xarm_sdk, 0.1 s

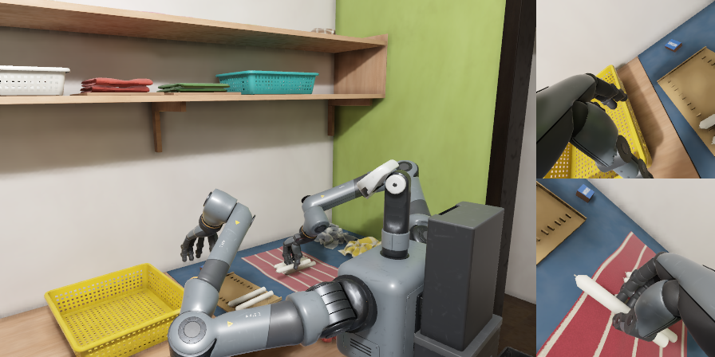R 525 -139 62, 1 0 -100, 99 -11 1, 13, tips 17 32 123, 25 62 125, 6 62 125, -14 60 121. L 514 248 200, 0 0 -100, -100 0 0, 96, tips 17 13 122, 29 -106 123, 6 -107 125, -18 -107 121. Base. Camera -389 834 663, 72 -67 -20, -69 -73 -2
right.set_servo_cartesian([524.8, -138.8, 62.3, 179.4, -0.2, 84.0])
right.set_gripper_position(118)
right.move_thumb(16.5, 32.0, 123.5)
right.move_index(24.9, 62.0, 124.9)
right.move_middle(5.6, 61.6, 125.1)
right.move_ring(-13.8, 60.4, 121.2)
left.set_servo_cartesian([513.6, 247.5, 200.5, 180.0, 0.0, -90.0])
left.set_gripper_position(850)
left.move_thumb(16.9, 12.7, 121.9)
left.move_index(29.1, -106.0, 123.5)
left.move_middle(5.6, -106.9, 124.6)
left.move_ring(-18.0, -107.0, 121.0)
base.move(0.0, 0.0, 0.0)

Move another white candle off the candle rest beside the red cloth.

right.set_servo_cartesian([518.6, -175.2, 53.3, 179.6, -0.2, 83.4])
right.set_gripper_position(0)
right.move_thumb(17.4, 43.3, 120.1)
right.move_index(24.8, 56.8, 123.4)
right.move_middle(5.6, 57.9, 123.7)
right.move_ring(-13.8, 58.5, 120.6)
left.set_servo_cartesian([513.2, 247.5, 200.8, 180.0, 0.1, -90.0])
